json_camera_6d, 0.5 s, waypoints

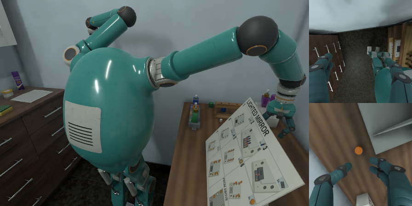R 494 122 691, 2 90 45, -82 -24 52, 41, tips 0 -29 146, 12 29 147, -12 28 147. L -369 -268 1098, 3 89 45, 91 16 -39, 126, tips 0 75 145, 12 -74 147, -12 -74 147. Base. Camera 559, -3 -90 -45
{"right": {"position": [0.494, 0.122, 0.691], "rotation": [-0.570, 0.377, -0.730, -0.821, -0.238, 0.519], "gripper": 0.041, "thumb": [0.000, -0.029, 0.146], "index": [0.012, 0.029, 0.147], "middle": [-0.012, 0.028, 0.147]}, "left": {"position": [-0.369, -0.268, 1.098], "rotation": [0.416, -0.418, 0.808, 0.909, 0.160, -0.385], "gripper": 0.126, "thumb": [0.000, 0.075, 0.145], "index": [0.012, -0.074, 0.147], "middle": [-0.012, -0.074, 0.147]}, "base": [0.000, 0.000, 0.000]}

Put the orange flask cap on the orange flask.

{"right": {"position": [0.494, 0.220, 0.718], "rotation": [-0.569, 0.375, -0.732, -0.822, -0.235, 0.519], "gripper": 0.041, "thumb": [0.000, -0.029, 0.146], "index": [0.012, 0.029, 0.147], "middle": [-0.012, 0.028, 0.147]}, "left": {"position": [-0.368, -0.268, 1.098], "rotation": [0.416, -0.418, 0.808, 0.909, 0.161, -0.385], "gripper": 0.126, "thumb": [0.000, 0.075, 0.145], "index": [0.012, -0.074, 0.147], "middle": [-0.012, -0.074, 0.147]}, "base": [0.000, 0.000, 0.000]}
